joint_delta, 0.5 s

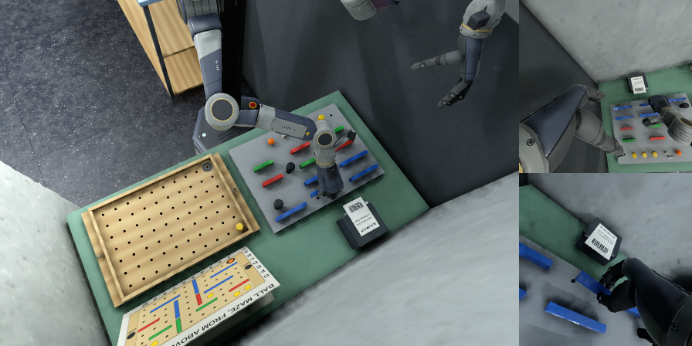R joints 19 67 -87 60 34 -62 65, 661 -113 72, 0 0 -100, 98 -21 0, 9, tips 16 35 124, 24 59 125, 6 58 126, -10 40 61, -21 40 55. L joints -16 107 45 26 -44 -105 14, 649 97 464, -30 -29 -91, -93 -13 35, 96, tips 15 12 123, 21 -106 124, 4 -106 125, -13 -107 122, -28 -104 102. Torso joints 619. Base. Camera 736 -574 1035, -25 29 -92, 62 78 8

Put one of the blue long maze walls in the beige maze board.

R681472468712438353631491t501519493i498492497m499490495r500500497l500501497 L500499500500500500500500 B500500500
